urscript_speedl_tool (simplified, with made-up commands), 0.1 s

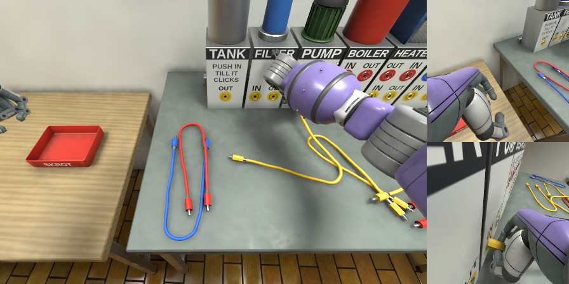R 272 458 526, 0 92 39, 100 0 -1, 6, tips 17 33 106, 18 64 109, 7 45 63, -11 43 55. L -406 309 279, 42 87 -26, -18 -20 -96, 16, tips 17 -25 107, 17 -68 108, 7 -44 75, -10 -40 66. Base. Head 0 52. Camera 500, 0 79 62, 100 0 0

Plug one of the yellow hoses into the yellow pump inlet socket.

right: speedl(in_tool([-0.011, -0.005, -0.051, 0.00, 0.00, 0.00]), a=5)
right: rq_move(211)
right: set_thumb([0.001, -0.028, 0.005])
right: set_index([-0.005, 0.018, -0.003])
right: set_middle([0.000, -0.005, 0.029])
right: set_ring([0.000, -0.005, 0.025])
left: speedl(in_tool([0.000, 0.000, 0.000, 0.00, 0.00, 0.00]), a=5)
left: rq_move(213)
left: set_thumb([0.000, 0.000, 0.000])
left: set_index([0.000, 0.000, 0.000])
left: set_middle([0.000, 0.000, 0.000])
left: set_ring([0.000, 0.000, 0.000])
set_base([0.000, 0.000, 0.00])
set_head([0.00, 0.00])
